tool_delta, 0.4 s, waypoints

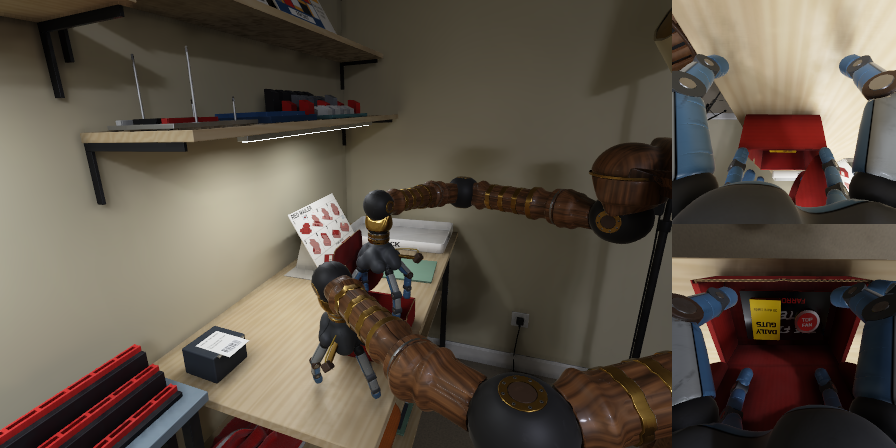R 104 521 962, 0 100 0, -93 0 -37, 160, tips 0 -90 179, 90 0 179, -1 90 179, -90 0 179. L 25 580 787, 16 91 38, -90 29 -32, 185, tips 0 102 179, 102 0 179, 0 -102 179, -102 0 179. Base. Camera 1439, -1 29 96, 100 4 0

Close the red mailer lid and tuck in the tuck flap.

R499500493499499500498t500502500i498500500m501498500r501500500 L503502507497503500485t500500500i500500500m503515503r507500501 B500500500
